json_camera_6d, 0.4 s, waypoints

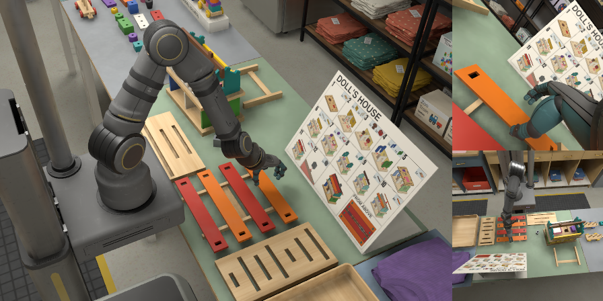R 116 80 1420, 0 71 70, 90 -31 31, 52, tips 12 7 104, 20 72 105, 6 72 105. Base. Camera 1103, 0 -71 -70
{"arm": {"position": [0.116, 0.080, 1.420], "rotation": [-0.436, -0.630, 0.642, 0.900, -0.306, 0.310], "gripper": 0.052, "thumb": [0.012, 0.007, 0.104], "index": [0.020, 0.072, 0.105], "middle": [0.006, 0.072, 0.105]}, "base": [0.000, 0.000, 0.000]}

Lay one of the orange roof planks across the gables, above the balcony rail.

{"arm": {"position": [0.116, 0.100, 1.439], "rotation": [-0.444, -0.628, 0.640, 0.896, -0.312, 0.315], "gripper": 0.052, "thumb": [0.012, 0.007, 0.104], "index": [0.020, 0.072, 0.105], "middle": [0.006, 0.072, 0.105]}, "base": [0.000, 0.000, 0.000]}
